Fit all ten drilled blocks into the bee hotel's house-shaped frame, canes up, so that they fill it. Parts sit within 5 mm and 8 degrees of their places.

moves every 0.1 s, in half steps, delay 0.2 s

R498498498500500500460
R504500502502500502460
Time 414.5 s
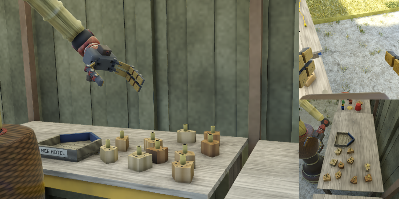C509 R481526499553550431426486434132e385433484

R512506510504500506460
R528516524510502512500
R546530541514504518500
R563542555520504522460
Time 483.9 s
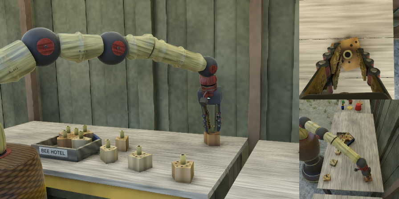C509 R566584608515593532591500459031e468498531

hold
hold
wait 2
R492494498
hold
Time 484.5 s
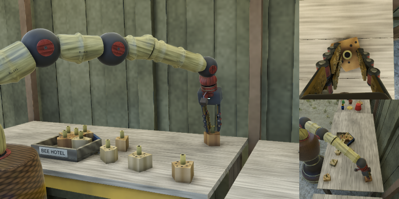C509 R567584608515593532591500459031e468499531

R492494496
hold
hold
hold
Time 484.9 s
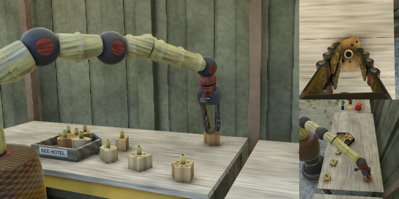C509 R566584608515594532591500459031e467498531

R496494498500500498468
hold
hold
R496496498
hold
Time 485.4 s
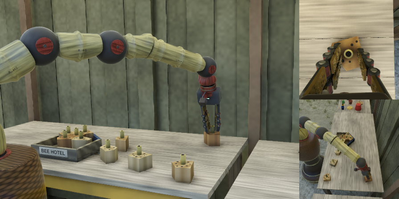C509 R566584608515593532591499459031e467497531

hold
hold
hold
hold
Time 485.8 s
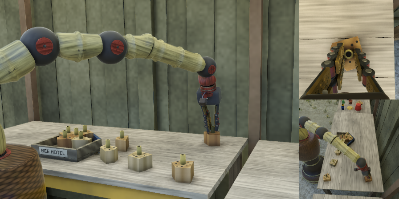C509 R566584608515593532591499459016e467497531

hold
R496488496
R496474496502502500500
R490450496502506500500
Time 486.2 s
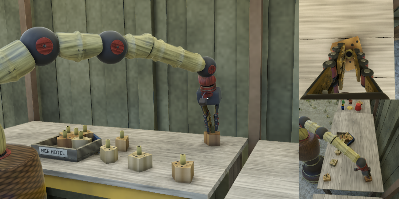C509 R566584608515593532591499459015e467497531

R480422494500516500500
R460404492498524500500
R436404489498530500500
R412422483500534502500
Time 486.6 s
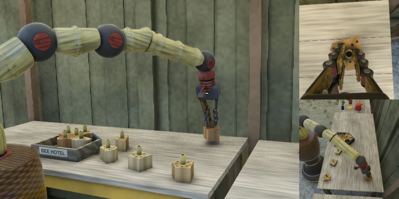C509 R564574608518593532588499453015e462484530

R398442481500536502500
R390458479498536502500
R386474481498536502500
R384484481498538502500
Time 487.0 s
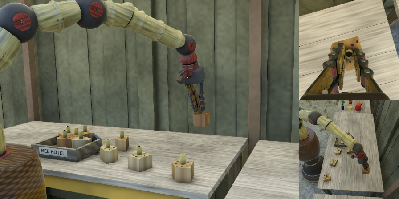C509 R544559604526593526572500431015e445461526

R382492479498538502500
R380494479498536502500e430446495
R380496479500536502500
R382496481500536502500
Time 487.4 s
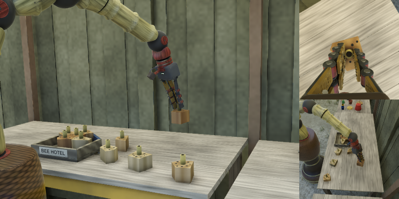C509 R523557601531593520555500416015e428448523

R382502479498536502500
R384498481498536502500
R382496481500536502500
R380496479500538502500
